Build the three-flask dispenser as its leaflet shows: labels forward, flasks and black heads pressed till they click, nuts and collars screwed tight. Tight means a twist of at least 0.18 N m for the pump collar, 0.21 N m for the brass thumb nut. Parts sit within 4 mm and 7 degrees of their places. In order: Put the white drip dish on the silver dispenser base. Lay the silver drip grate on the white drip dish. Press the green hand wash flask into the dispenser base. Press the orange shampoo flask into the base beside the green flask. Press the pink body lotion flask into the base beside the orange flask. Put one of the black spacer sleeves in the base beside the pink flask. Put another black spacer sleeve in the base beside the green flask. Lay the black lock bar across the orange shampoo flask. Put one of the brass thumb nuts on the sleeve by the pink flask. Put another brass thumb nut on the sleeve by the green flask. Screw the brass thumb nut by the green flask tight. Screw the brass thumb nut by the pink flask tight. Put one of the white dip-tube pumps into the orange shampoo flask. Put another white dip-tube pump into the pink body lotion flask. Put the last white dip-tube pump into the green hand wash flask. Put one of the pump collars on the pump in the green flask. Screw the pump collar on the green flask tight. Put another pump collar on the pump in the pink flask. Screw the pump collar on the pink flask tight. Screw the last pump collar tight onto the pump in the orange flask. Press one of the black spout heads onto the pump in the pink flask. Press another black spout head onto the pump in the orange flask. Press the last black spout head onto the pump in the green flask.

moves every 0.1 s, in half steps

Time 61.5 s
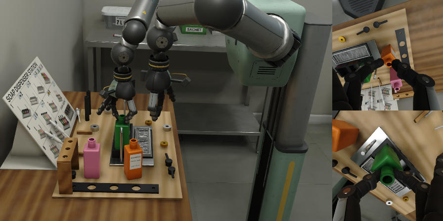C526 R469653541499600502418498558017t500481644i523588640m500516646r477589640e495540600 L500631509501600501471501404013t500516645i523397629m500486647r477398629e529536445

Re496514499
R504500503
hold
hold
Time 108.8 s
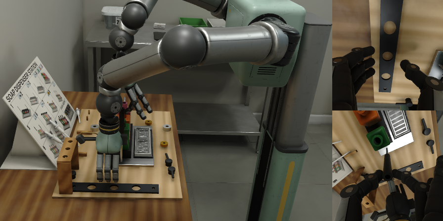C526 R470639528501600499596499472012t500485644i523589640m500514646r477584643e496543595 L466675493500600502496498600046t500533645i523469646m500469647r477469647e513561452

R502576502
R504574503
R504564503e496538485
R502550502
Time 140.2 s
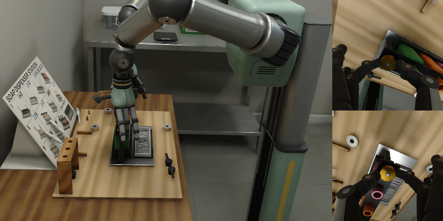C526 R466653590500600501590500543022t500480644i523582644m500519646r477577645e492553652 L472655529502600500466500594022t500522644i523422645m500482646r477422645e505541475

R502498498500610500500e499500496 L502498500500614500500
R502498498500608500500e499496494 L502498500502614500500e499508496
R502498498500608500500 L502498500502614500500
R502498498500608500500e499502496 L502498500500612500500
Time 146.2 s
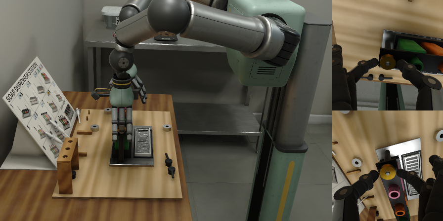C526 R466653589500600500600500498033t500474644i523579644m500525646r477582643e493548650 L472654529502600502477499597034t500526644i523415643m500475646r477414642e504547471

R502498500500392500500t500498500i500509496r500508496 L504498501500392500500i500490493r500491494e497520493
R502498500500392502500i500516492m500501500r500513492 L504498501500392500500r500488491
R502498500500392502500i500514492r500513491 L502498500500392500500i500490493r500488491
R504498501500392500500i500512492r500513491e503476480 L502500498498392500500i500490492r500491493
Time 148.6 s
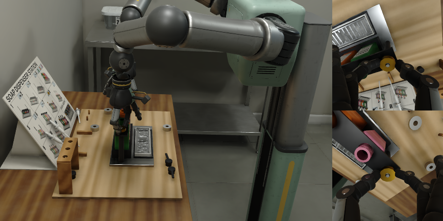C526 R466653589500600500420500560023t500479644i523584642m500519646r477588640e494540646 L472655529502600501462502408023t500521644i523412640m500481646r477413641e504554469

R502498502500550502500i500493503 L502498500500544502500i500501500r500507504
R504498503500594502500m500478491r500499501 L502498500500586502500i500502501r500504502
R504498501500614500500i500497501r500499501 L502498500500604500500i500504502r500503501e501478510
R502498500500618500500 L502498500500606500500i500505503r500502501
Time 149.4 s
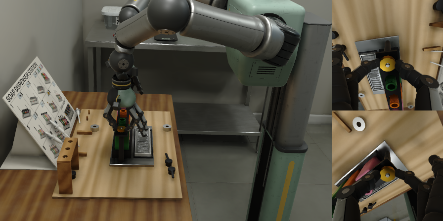C526 R466653590500600500561500580023t500479644i523578645m500519646r477584643e493550651 L472655529502600502403501525023t500521644i523418644m500481646r477422645e505546472

R502498498500620500500 L502496502500608502500e499476520
R502498498500620500500 L502498500500608502500
R502498498500620502500e498510500 L504496501500610500500e499494506
R502498498500618502500e499498494 L504496501500608500500
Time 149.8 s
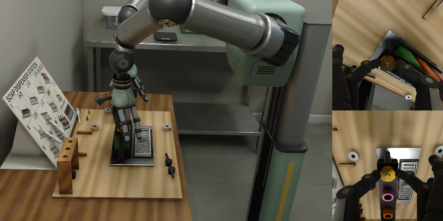C526 R466653590499600500600501502023t500479644i523578645m500519646r477583643e492554653 L472655529501600501452500588023t500521644i523418644m500481646r477422645e505542474

R502498498500620500500 L504498501502608500500e498506502
R502498498500620500500e499498494 L504498501500610500500e498506500
R500498498500618500500e499494494 L504498501500608500500
R500498498500610500500t500511497m500483494r500504497 L504496501500608500500e498502502
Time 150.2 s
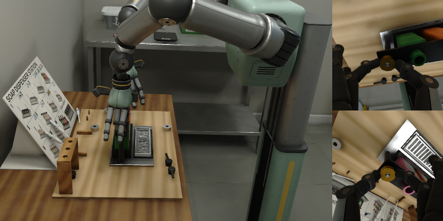C526 R466653590500600500565500424023t500479644i523578645m500519646r477583643e492553653 L472655529501600501532498595023t500521644i523418644m500481646r477422645e505542475

R500496498500570500500t500504499m500494498r500502499 L504498501500608500500
R500496500500518502500t500499500m500501500r500501500e500494498 L502498498500600500500t500489496m500517493r500501500
R500496500500460502500 L504496499500564500500t500497499m500506498r500501500
R502496498500414500500t500499500 L504494499500514500500t500501500m500499500r500499500
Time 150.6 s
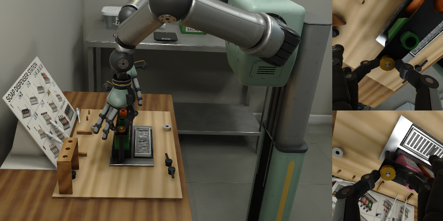C526 R466653590499600500566500425026t500478644i523578645m500522646r477584643e493553653 L472655529501600501578498562024t500521644i523418644m500480646r477423645e505540476

R502498498500394500500t500499500m500500499e500478484 L502496498500458500500r500499500
R502498500500392500500t500496500i500504498m500503500r500503498 L502498498500414500500t500501500
R502496500500392500500t500496500m500504500 L502498498500394500500t500501500m500500499
R502496500500390500500i500504498r500502499e502478488 L502498500500390500500t500503500m500498500
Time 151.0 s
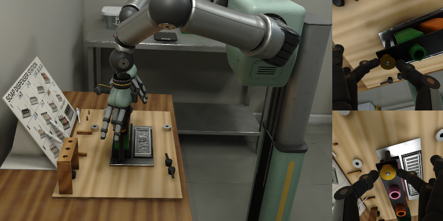C526 R466653590500600500600500496033t500474645i523581643m500524646r477586642e493548651 L472654529501600502527498596028t500524645i523418644m500478646r477421645e505544473

R502498500500392500500i500511494r500509494 L502498500500392500500t500503500m500497500
R502498500500392500500i500512493r500510493 L502498500500392500500i500499499m500497500r500499499
R504498501500390500500i500512492r500510492e504476484 L504498501500390500500t500502500i500489493m500497500r500488493
R504498501500390500500t500499500i500510493r500505496 L504498501500390500500i500485490r500486492e496520497
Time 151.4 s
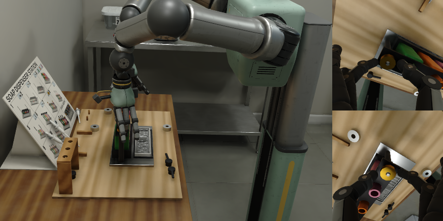C526 R466653590500600500571500570035t500473645i523594636m500526646r477595636e494543648 L472654529501600502449499586034t500527645i523412640m500475646r477415641e504549470

R504498501500392500500i500508494r500504497e501494496 L504498501498392500500t500501500i500487491r500486492
R502498502498390500500i500506496r500504496 L502498502498390500500t500501500i500490492r500489493
R502502502498392500500i500504497e498504498 L502500500500392500500i500493494r500490493
R502500500500392502500i500502498r500504497e498504498 L502498500500394500500i500495496r500493494e499514496
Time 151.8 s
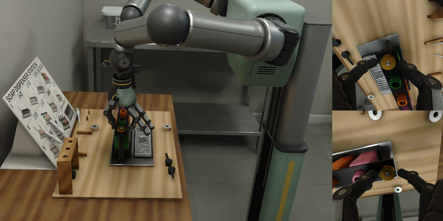C526 R466653590500600500498500600036t500472645i523602630m500526646r477595636e494541647 L472654529501600502402501522036t500527645i523400631m500474646r477400632e504553469

R502500498500392502500 L504500501500392500500e497500508
R502500500500392500500t500501500i500501499m500499500r500507494e496506497 L504500501500390500500r500497498
R502500500500390500500t500504500m500496500 L502500500500390500500r500497498e498508502
R504500501500400500500 L502502500500394500500t500499500m500501500r500497497e497500508
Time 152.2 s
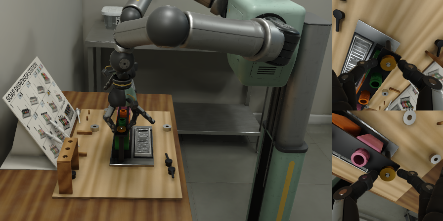C526 R466653589500600500426500568032t500474645i523600632m500524646r477600632e494541647 L472655529501600502417502444036t500528645i523398629m500474646r477398630e504554468

R502498500500436500500t500504500m500496500r500503497 L502500500498392500500t500495500m500504500
R502498500t500504500m500496500 L502498500500398500500e497504504
Rt500501500m500498500r500502498 L504500499500436500500t500496500m500504500
R504498503500500500500t500506498i500500499m500489497r500501499 L504498501500478500500t500499500m500504500
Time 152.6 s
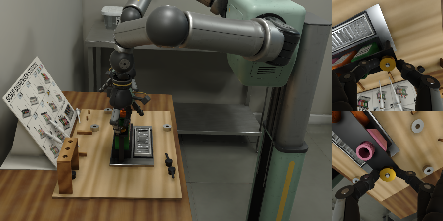C526 R466653590500600500415500553027t500477645i523600631m500521646r477600632e494539645 L472655529501600502462502407028t500524645i523398629m500478646r477400632e504554468

Rt500512496i500497502m500481493r500498502 Lt500496499m500505499r500498498
R502500500t500515495i500494504m500477491r500495504 Lt500491497i500504503m500512496r500501501
R502500500500508500500t500516495i500495504m500477491r500494505 L502498500500508500500i500506505r500504504
R504498501500546500500i500497502r500494505 L502498500500546500500t500490497i500506505m500513496r500506505e499488508
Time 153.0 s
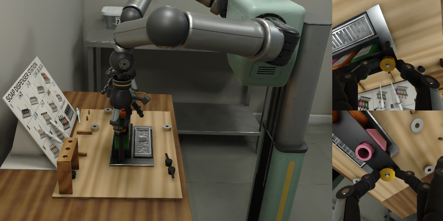C526 R466653590500600500418500558023t500478644i523591639m500519646r477594636e494539646 L472655529502600502457502410025t500523644i523402633m500480646r477404635e504554468

R504498501500586500500t500513496i500498501m500481493r500494504 L500498500500586500500i500506505r500506505
R502498500500606500500t500511497m500483494 L500496502500606502500t500490497i500506505m500514495r500506504
R502500500500608500500t500512496i500496502m500480492 L500496502500608502500t500489496i500507505m500516494e501476510
R502498500500606500500t500514495i500495503m500478491 L502498502502606500500t500487496i500506504m500519493r500502501
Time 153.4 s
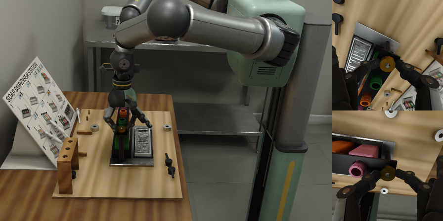C526 R466653590500600500482500598023t500479644i523587641m500519646r477585642e494545649 L472655529501600501406502466024t500522644i523409639m500480646r477414642e504550470

R502498500500608500500i500494503m500477490 L501496504500608500500t500485495m500521492
R502500500500608500500i500495503 L501496504500608500500i500504502m500521491e500476514
R502498500500610502500i500496502 L501498504500610500500i500504502
R502498500500610500500e496520501 L503496505502610500500i500504502
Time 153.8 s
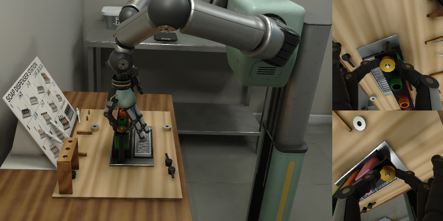C526 R466653590499600500559501580023t500479644i523582644m500519646r477585643e493550652 L471655529501600501411501545023t500522644i523415642m500481646r477416643e504545473

R502500500500608500500 L504496503502608500500i500505502
R502498498500608500500i500498501 L506498503500608500500e499492506
R502498500500606500500 L506496503500608500500i500505502
R502500500500608500500e497502493 L506498503500610500500e497502504
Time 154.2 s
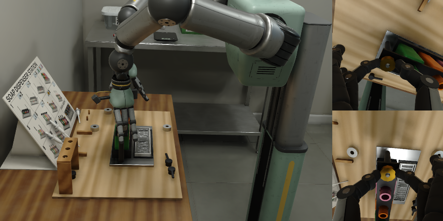C526 R466654590500600499599500513023t500479644i523580645m500520646r477585643e492554653 L471655529501600501471499596024t500522644i523420644m500481646r477416643e505542475

R502498500500610500500 L506498501500610500500e498506500
R502498498502610500500e497508495 L506496501500610500500
R502500500500608500500e497498493 L506496501500608500500e500502502
R502498500500608500500 L506498499500608500500
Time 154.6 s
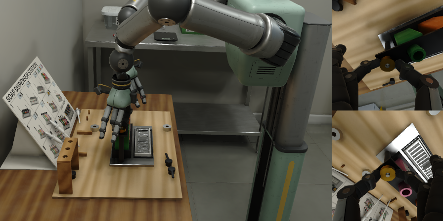C526 R466654590500600499577500436023t500479644i523580645m500519646r477585643e492554653 L471655529501600502551498586023t500522644i523421644m500481646r477416643e505542475

R502498500500600500500t500511496m500482493r500503498e498510500 L507498497500600500500t500488496m500516494r500496498
R502498500500562500500t500504499m500494498r500501499 L507496497500562500500t500496499m500506499r500499499
R502496500500514500500t500499500m500501500r500501500 L505494497500514500500t500501500m500499500r500501500
R502496498502458500500 L505496497500452500500
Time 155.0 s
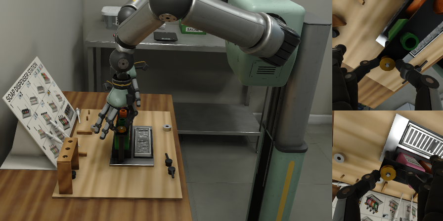C526 R466653590500600499553500415026t500478645i523580645m500522646r477583644e492555653 L472655529501600502575498566027t500523645i523421644m500479646r477416643e505540476

R502498498502414500500t500499500r500502499 L505498497500404498500t500501500m500500499r500500501
R504498499500394500500t500499500m500499500 L504498499500384498500t500501500r500498499
R502498500498392500500t500497500i500504498m500502500r500503498e503474492 L504498501500380500500t500503500i500496498m500498500r500496498
R502496502500392500500t500495500m500504500r500503498 L502498502498380500500t500504500m500497500
